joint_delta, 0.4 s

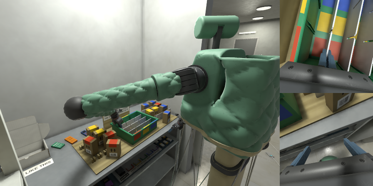R joints -31 11 -27 135 -21 -71 29, 382 -97 37, 57 0 -82, 0 -100 0, 110. L joints 68 64 -100 107 84 -46 -37, 663 324 85, 8 -37 -93, -98 -21 0, 3. Torso joints 864. Base. Camera -340 812 769, 78 -55 -31, -58 -81 -1

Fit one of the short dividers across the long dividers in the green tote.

L500500500500500500500515 B500500500
